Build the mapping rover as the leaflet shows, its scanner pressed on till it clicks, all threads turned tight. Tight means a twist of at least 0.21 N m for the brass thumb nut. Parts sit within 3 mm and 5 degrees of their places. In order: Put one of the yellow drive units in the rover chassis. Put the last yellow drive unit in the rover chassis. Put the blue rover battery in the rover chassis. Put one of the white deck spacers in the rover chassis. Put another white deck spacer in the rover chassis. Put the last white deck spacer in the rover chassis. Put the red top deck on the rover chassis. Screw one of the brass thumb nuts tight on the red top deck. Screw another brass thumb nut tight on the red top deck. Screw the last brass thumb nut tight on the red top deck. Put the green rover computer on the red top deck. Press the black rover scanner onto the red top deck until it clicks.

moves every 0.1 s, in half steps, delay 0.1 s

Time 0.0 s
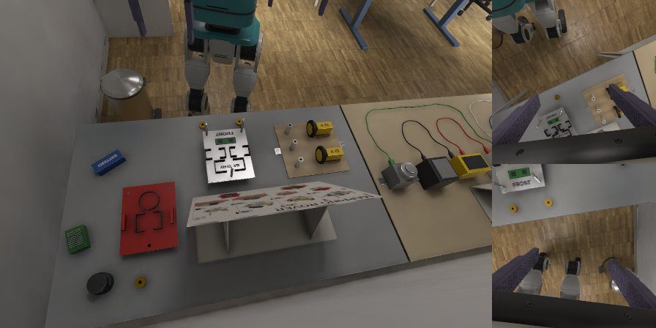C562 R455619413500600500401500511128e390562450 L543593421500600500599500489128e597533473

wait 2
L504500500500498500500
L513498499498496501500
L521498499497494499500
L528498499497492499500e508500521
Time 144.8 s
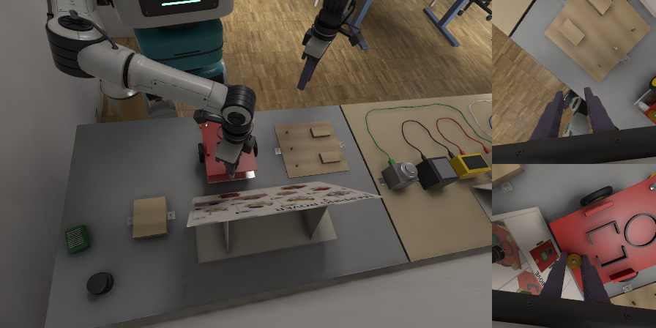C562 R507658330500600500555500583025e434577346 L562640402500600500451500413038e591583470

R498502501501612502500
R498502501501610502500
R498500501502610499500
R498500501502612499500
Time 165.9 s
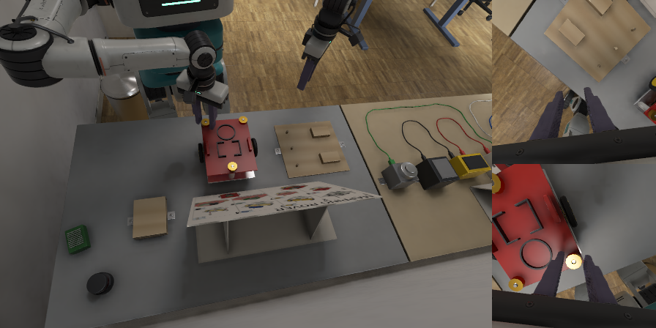C562 R484658368500600500402500517036e415580340 L562640402500600500451500413038e591584470

R500500500500388500500
R500500500500390500500
R500500500500390500500
R500500500500388500500
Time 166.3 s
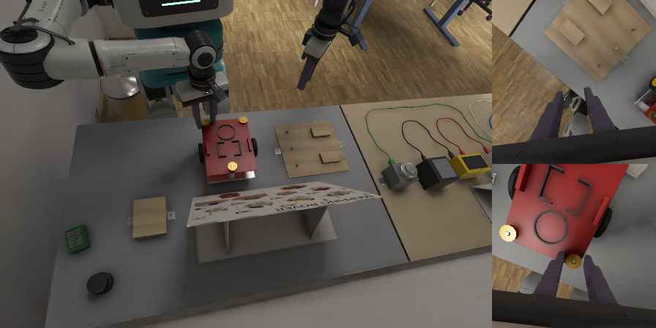C562 R484658368500600500415500447036e415581340 L562640402500600500451500413038e591584470

R499500498500388500500
R500500500500388500500e500498500
R500500500500396500464
R500498500500436500500
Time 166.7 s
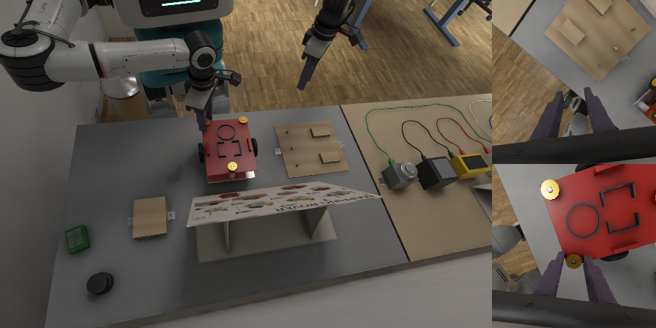C562 R484658368500600500484500401036e415582339 L562640402500600500451500413038e591584470

R500500500500478500500
hold
hold
hold
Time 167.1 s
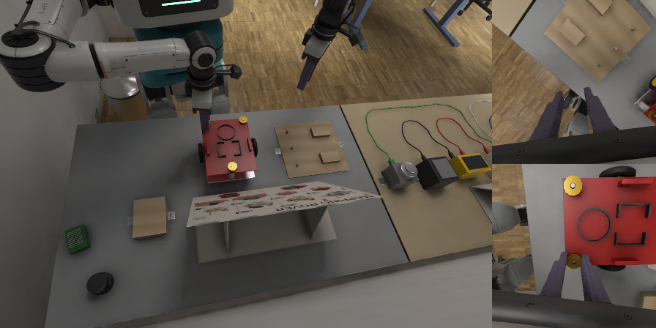C562 R484658368500600500502500400025e415582339 L562640402500600500451500413038e591584470

R500500500500508500500
R500500500500548500500
R500500500500588500500
R500500500500608500500
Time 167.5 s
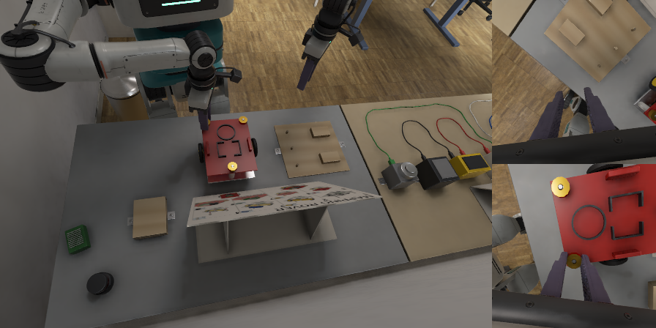C562 R484658368500600500468500405025e415582339 L562640402500600500451500413038e591584470

R500500500500612500500
R500500500500612500500
R500500500500612500500e504488502
R500500500500612500500
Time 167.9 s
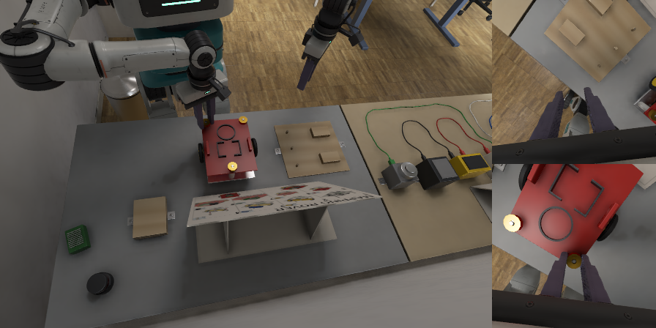C562 R484658368500600500408500461025e415580340 L562640402500600500451500413038e591584470

R500500500500612500500
R499500498501612502500
R499500498501612502500
R499500498500612500500e501488502
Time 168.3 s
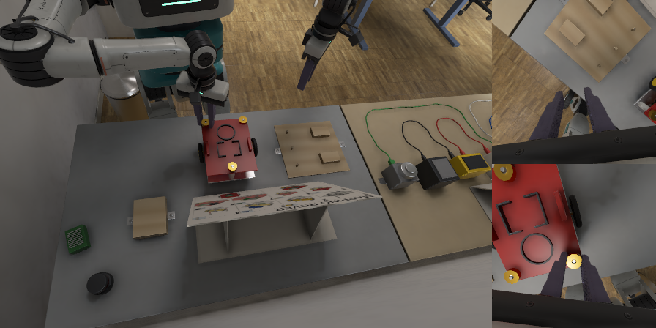C562 R484658368500600500410500543025e415579340 L562640402500600500451500413038e591583470

R499500498500612500500
R499500498500612500500
R499500498500612500500
R500500500500612500500
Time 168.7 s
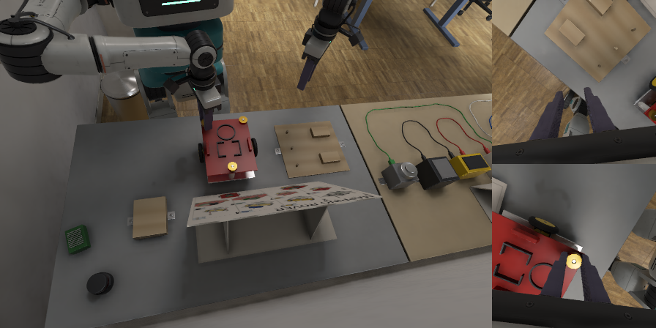C562 R484658368500600500473500596025e416577340 L562640402500600500451500413038e591583470

R500500500500612500500e501488502
R498500501502612499500
R498500501502612499500
R498500501502612499500e499486503
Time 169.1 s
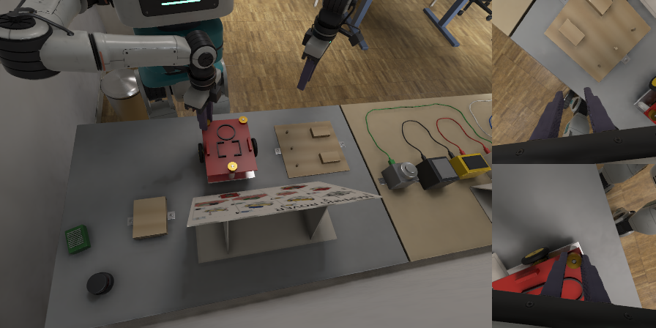C562 R484658367500600500554500584025e416575340 L562640402500600500451500413038e591583470

R498500501503612501500
R498500501503612501500
R498500501500612500500
R500500500500612500500
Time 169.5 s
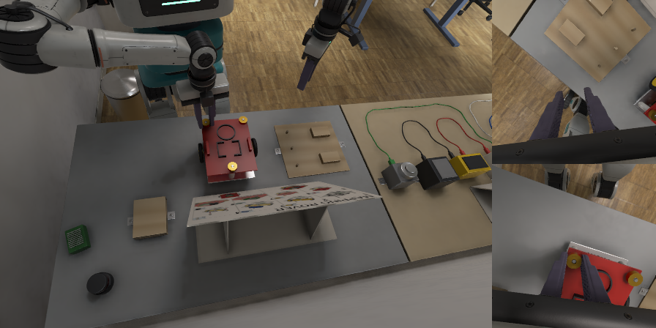C562 R484658367500600500597500525025e416573341 L562640402500600500451500413038e591583470

R500500500500612500500
R500500500500612500500e503482505
R501500502502604499500
R501500502500564500500
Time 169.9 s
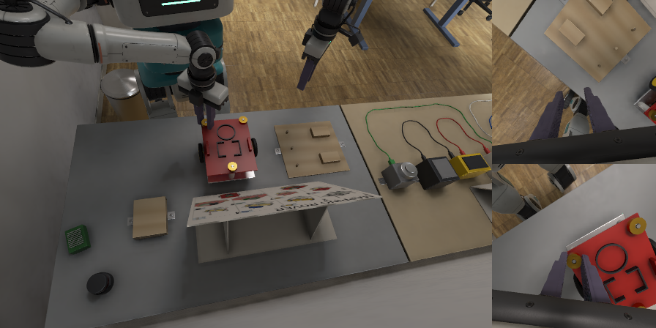C562 R484658367500600500578500437025e417570342 L562640402500600500451500413038e591583470

R501500502500522500500
hold
hold
R500500500502500499511
hold
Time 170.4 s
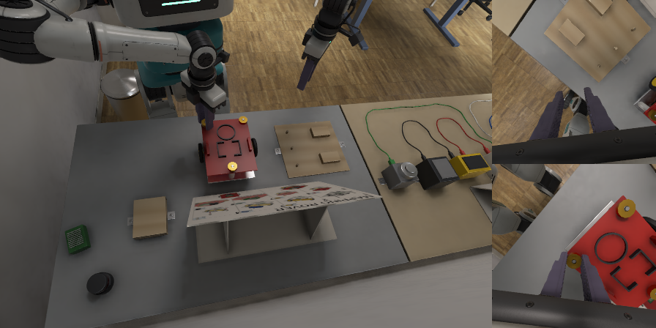C562 R484658367500600500571500430025e417569342 L562640402500600500451500413038e591583470

R501500502500500500500
hold
R500500500500492500500
R499500498500454500500
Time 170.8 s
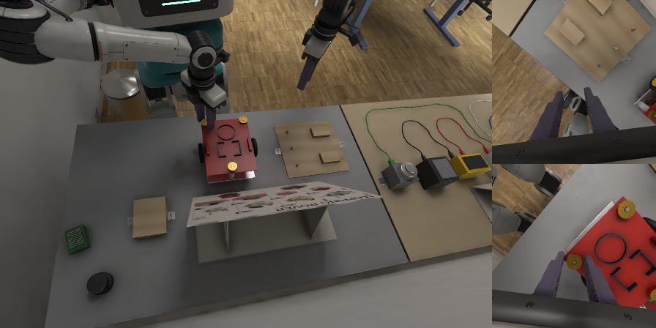C562 R484658368500600500572500430036e417569342 L562640402500600500451500413038e591583470

R499500498500412500500
R500500500500392500500
R500500500500388500500
R500500500500388500500
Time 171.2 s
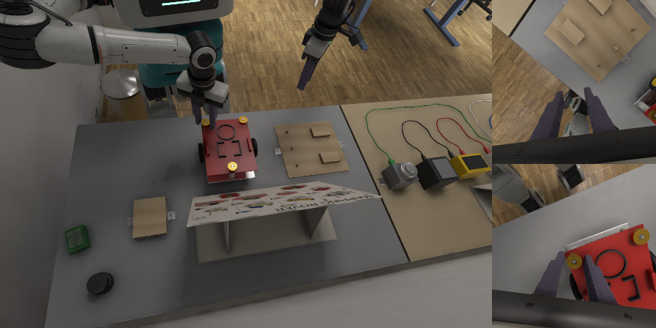C562 R484658368500600500598500478036e416572341 L562640402500600500451500413038e591583470

R500500500500388500500e499506498
R500500500499388498500
R500500500499388498500
R500500500500390500500
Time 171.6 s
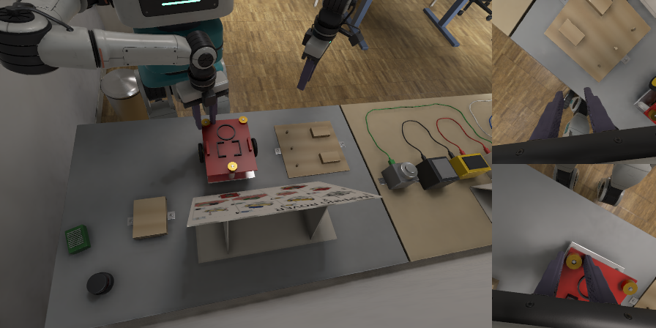C562 R484658368500600500574500567036e416575341 L562640402500600500451500413038e591583470

R499500498500390500500
R502500499500388500500
R500500500500388500500
R500500500500388500500e500502500
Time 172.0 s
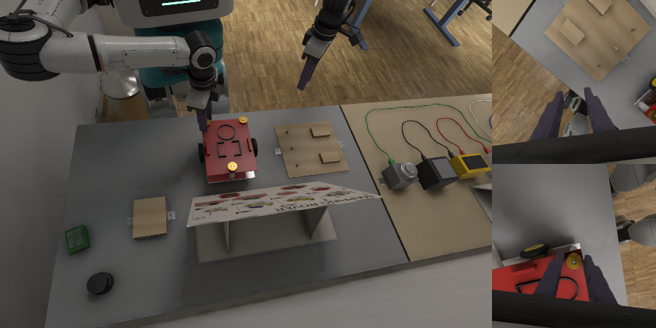C562 R484658368500600500499500600036e415578340 L562640402500600500451500413038e591583470

R500500500500388500500
R500500500500388500500
R500500500500390500500
R500500500500390500500
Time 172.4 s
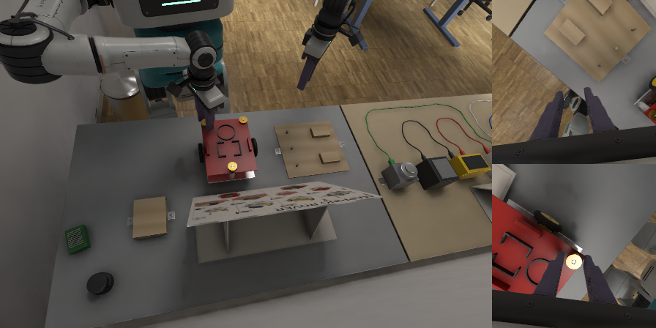C562 R484658367500600500425500566036e415579340 L562640402500600500451500413038e591583470

R500500500500388500500
R500500500500388500500e500502500
R500500500500388500500
R500500500500388500500
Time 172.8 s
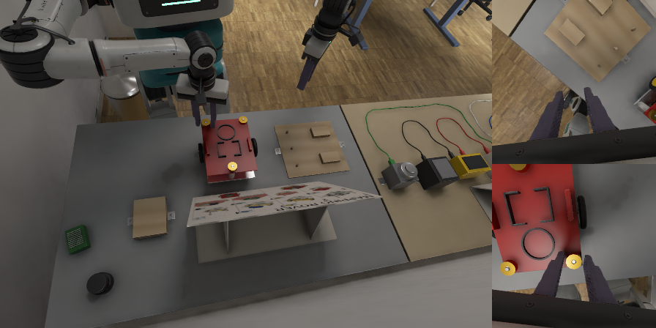C562 R484658367500600500401500487036e415580340 L562640402500600500451500413038e591584470

R500500500500390500500
R500500500500390500500
R500500500500388500500
R500500500499388498500e497500499
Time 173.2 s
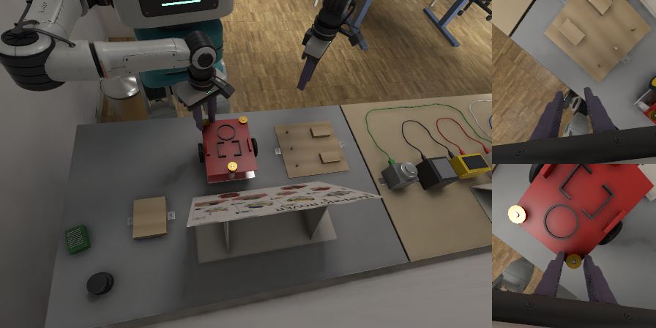C562 R484658368500600500444500417036e415582339 L562640402500600500451500413038e591584470

R500500500499396498464
R500500500498436501500
R500500500500478500500
R500500500500496500500
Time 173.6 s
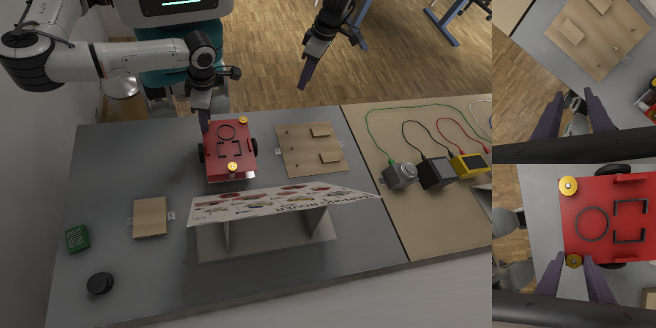C562 R484658367500600500500500400036e415582339 L562640402500600500451500413038e591583470

hold
hold
R500500500500508500500
R500500500500548500500
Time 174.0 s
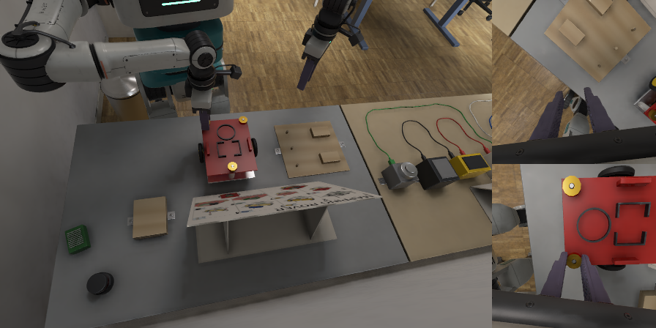C562 R484658368500600500500500400025e415582339 L562640402500600500451500413038e591583470

R500500500500590500500
R500500500500608500500
R500500500500610500500e504490502
R500502500500612500500
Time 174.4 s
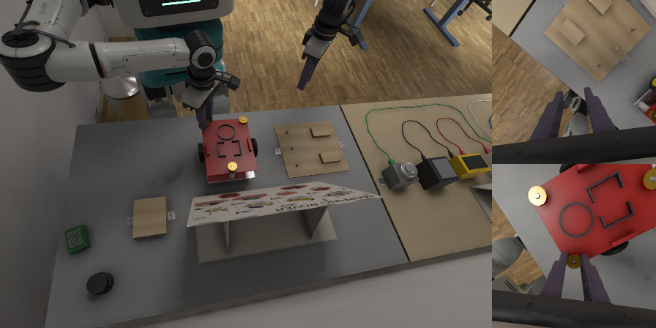C562 R484658368500600500448500415025e415582339 L562640402500600500451500413038e591583470

R500502500500612500500
R500500500502612499500
R500500500502612499500
R500500500500612500500e500492500
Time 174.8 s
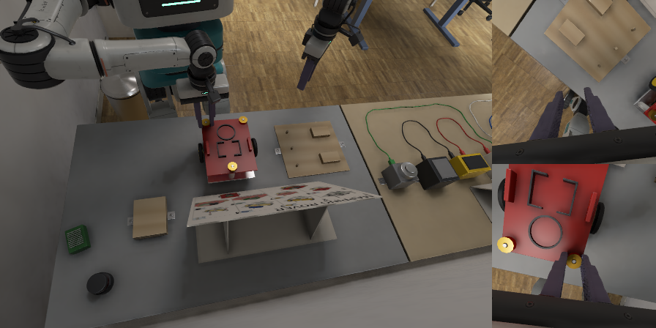C562 R484658368500600500400500493025e415580340 L562640402500600500451500413038e591584470

R500500500500610500500
R500500500502610499500e498488501
R500500500502612499500
R500500500500612500500
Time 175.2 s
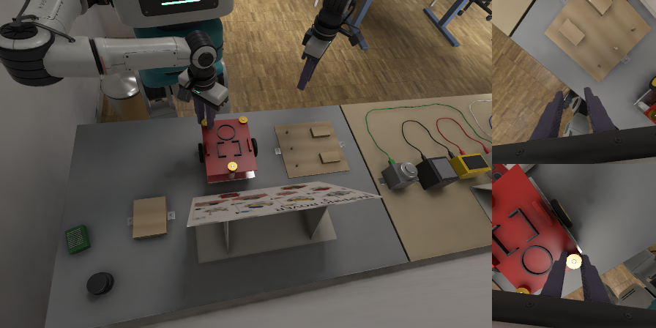C562 R484658368500600500428500570025e415578340 L562640402500600500451500413038e591583470

R500500500500612500500
R500500500502612499500
R500500500500612500500e498488501
R500500500500612500500
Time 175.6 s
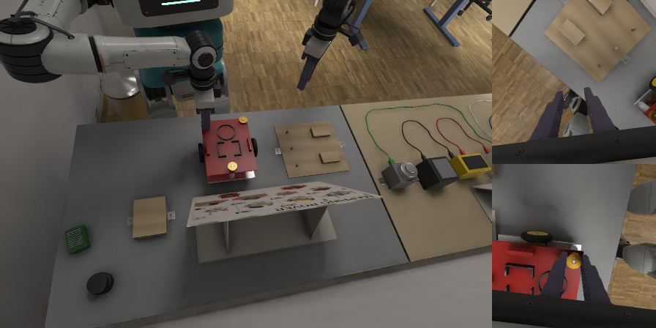C562 R484658368500600500494500600025e415577340 L562640402500600500451500413038e591583470

R500502500500612500500
R500500500500612500500
R500500500502612499500e502488503
R500500500502610499500
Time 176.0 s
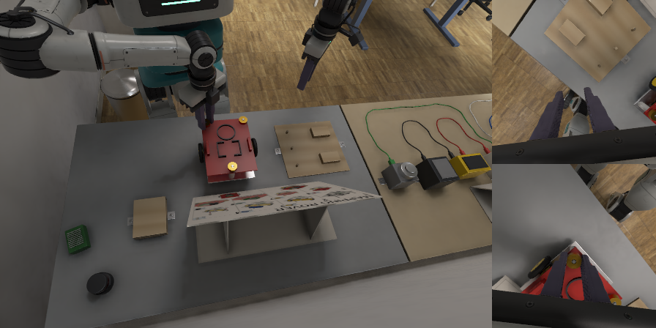C562 R484658367500600500578500562025e416574341 L562640402500600500451500413038e591583470

R500500500502610499500
R500500500502612499500
R500500500500612500500
R500500500500612500500e503482505
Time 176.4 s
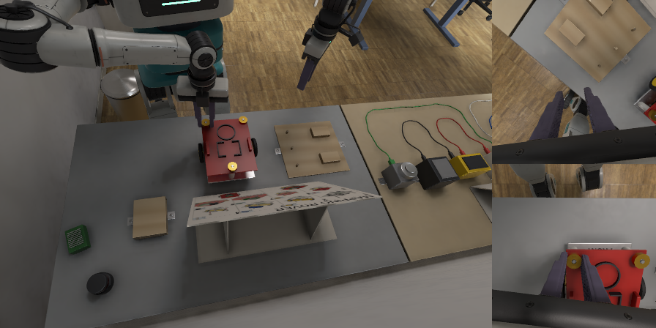C562 R484658367500600500600500494025e416573341 L562640402500600500451500413038e591583470

R500500500500604500500
R500500500500564500500
R500500500500522500500
hold
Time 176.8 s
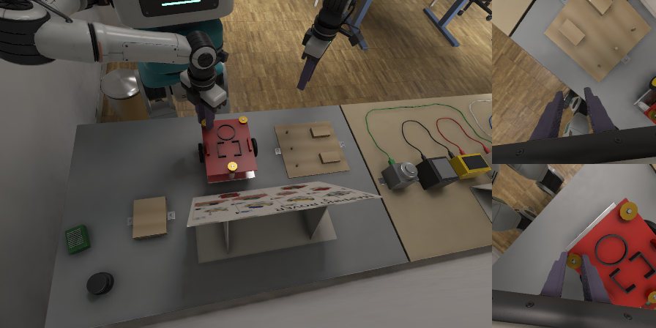C562 R484658367500600500572500430025e417570342 L562640402500600500451500413038e591584470

hold
R500500500500500500511
hold
hold
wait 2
